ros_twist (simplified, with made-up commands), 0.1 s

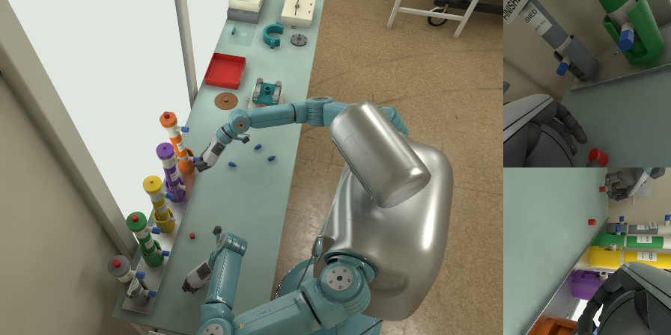R 638 -128 68, 69 8 -72, -11 99 1, 0, tips 20 41 104, 20 52 105, 7 43 69. L 448 251 18, 0 0 -100, -58 -81 0, 15, tips 18 -26 107, 17 -68 108, 7 -43 74. Base. Camera 194 563 1254, 18 -52 -83, -93 -36 3

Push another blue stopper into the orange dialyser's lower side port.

right_twist: {linear: {x: -0.031, y: -0.006, z: -0.015}, angular: {x: 0.00, y: 0.00, z: 0.00}}
right_gripper: {position: 0.013}
right_thumb: {thumb_x: -0.001, thumb_y: -0.027, thumb_z: 0.000}
right_index: {index_x: 0.000, index_y: 0.017, index_z: 0.003}
right_middle: {middle_x: 0.000, middle_y: 0.000, middle_z: 0.000}
left_twist: {linear: {x: 0.004, y: 0.002, z: -0.045}, angular: {x: 0.00, y: 0.00, z: 0.00}}
left_gripper: {position: 0.011}
left_thumb: {thumb_x: 0.000, thumb_y: -0.028, thumb_z: 0.007}
left_index: {index_x: 0.005, index_y: 0.025, index_z: 0.000}
left_middle: {middle_x: 0.000, middle_y: 0.000, middle_z: 0.000}
cmd_vel: {linear: {x: 0.000, y: 0.000}, angular: {z: 0.00}}
